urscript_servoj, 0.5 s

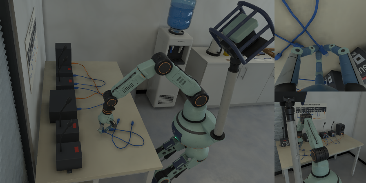R joints 2 36 89 -4 39 8, 550 -31 794, 9 -5 -99, 99 -13 9, 12, tips 0 -14 144, 14 11 146, -10 0 142. Torso joints 190. Base. Camera 833 1036 1821, -34 -77 -54, -94 31 14
servoj([0.0334, 0.6262, 1.5576, -0.0620, 0.6840, 0.1417])
rq_move(234)
set_thumb([0.000, -0.014, 0.144])
set_index([0.014, 0.011, 0.146])
set_middle([-0.010, 0.000, 0.142])
set_torso([0.190])
set_base([0.000, 0.000, 0.0000])

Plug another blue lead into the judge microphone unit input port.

servoj([-0.0351, 0.6338, 1.4830, -0.0486, 0.7530, 0.1096])
rq_move(255)
set_thumb([0.000, -0.005, 0.140])
set_index([-0.002, -0.001, 0.136])
set_middle([0.002, -0.001, 0.136])
